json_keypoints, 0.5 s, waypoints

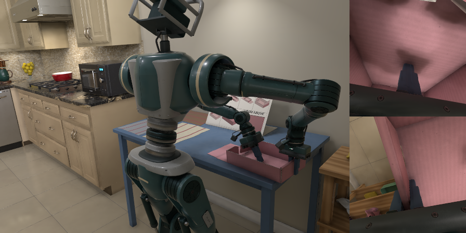R 365 -364 815, 0 -1 -100, 8 100 -1, 9. L 374 -207 818, -4 -49 -87, 100 -8 0, 0. Base. Camera -672 -778 1374, 65 70 -28, 72 -69 -7
{"right": {"points": [364.4, -362.6, 935.3, 363.4, -378.6, 815.5, 365.7, -349.4, 815.1]}, "left": {"points": [377.8, -148.2, 922.6, 383.5, -207.6, 818.0, 363.6, -206.0, 817.9]}, "base": [0.0, 0.0, 0.000]}

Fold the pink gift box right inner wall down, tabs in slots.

{"right": {"points": [365.8, -361.5, 931.3, 362.9, -384.9, 811.8, 366.2, -343.1, 810.9]}, "left": {"points": [379.7, -148.5, 914.4, 384.2, -205.0, 808.1, 364.3, -203.4, 808.3]}, "base": [-0.2, 0.4, 0.001]}
